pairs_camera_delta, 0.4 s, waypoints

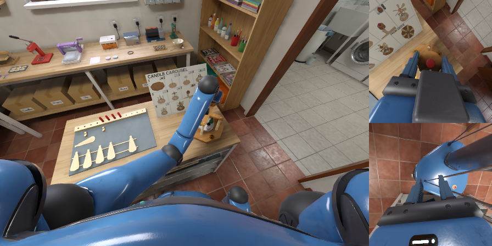R 217 484 639, -2 82 57, -80 33 -50, 40. L 154 -129 675, 28 5 96, 87 41 -28, 57. Base. Camera 1498, 0 -58 -82

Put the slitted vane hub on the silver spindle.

R: position x=+0 y=+0 z=+0 | L: position x=-4 y=+5 z=-3 rotation rx=+0.0 ry=+0.7 rz=+0.1 grip=-10 | base forward=+0 left=+0 turn_left=+0.0
